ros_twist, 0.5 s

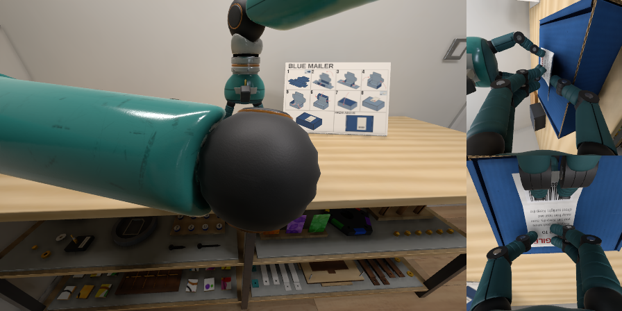R 572 -26 90, 0 0 -100, 0 100 0, 20, tips 0 -19 145, 12 17 146, -12 18 146. L 497 -16 105, 93 -1 -37, -37 -1 -93, 15, tips 0 18 146, 12 -14 146, -12 -14 146. Base. Head 0 30. Camera 198 0 249, 87 0 -50, 0 -100 0

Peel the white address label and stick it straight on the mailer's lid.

right_twist: {linear: {x: 0.000, y: 0.000, z: 0.000}, angular: {x: 0.00, y: 0.00, z: 0.00}}
right_gripper: {position: 0.021}
right_thumb: {thumb_x: 0.000, thumb_y: 0.000, thumb_z: 0.000}
right_index: {index_x: 0.000, index_y: 0.002, index_z: 0.001}
right_middle: {middle_x: 0.000, middle_y: 0.000, middle_z: 0.000}
left_twist: {linear: {x: -0.006, y: 0.000, z: 0.002}, angular: {x: 0.00, y: 0.00, z: 0.00}}
left_gripper: {position: 0.010}
left_thumb: {thumb_x: 0.000, thumb_y: -0.005, thumb_z: -0.002}
left_index: {index_x: 0.000, index_y: 0.000, index_z: 0.000}
left_middle: {middle_x: 0.000, middle_y: 0.000, middle_z: 0.000}
cmd_vel: {linear: {x: 0.000, y: 0.000}, angular: {z: 0.000}}
head: {pan: 0.00, tilt: 0.00}
